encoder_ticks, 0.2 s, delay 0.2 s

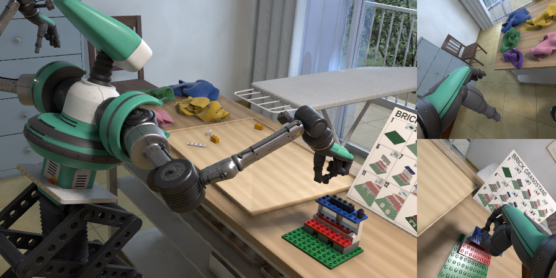R joints 124 115 -78 93 94 -79 -17, 369 -650 139, 3 -3 -100, 99 -11 4, 4, tips 18 33 106, 19 59 108, 6 45 62, -10 42 56, -22 42 51. L joints 115 132 -31 122 111 -111 21, 196 471 289, -2 0 -100, -90 -43 2, 96, tips 15 12 123, 21 -106 124, 4 -106 125, -13 -107 122, -28 -104 102. Torso joints 111. Base. Camera -658 -1230 719, 66 65 -39, 72 -70 5
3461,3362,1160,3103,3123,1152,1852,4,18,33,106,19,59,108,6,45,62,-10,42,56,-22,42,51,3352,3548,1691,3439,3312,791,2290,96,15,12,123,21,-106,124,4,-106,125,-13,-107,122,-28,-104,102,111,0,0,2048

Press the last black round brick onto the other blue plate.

3457,3376,1137,3110,3129,1178,1842,0,18,36,104,19,53,105,6,44,63,-11,42,57,-21,42,51,3353,3548,1691,3439,3312,791,2290,96,15,12,123,21,-106,124,4,-106,125,-13,-107,122,-28,-104,102,111,0,0,2048
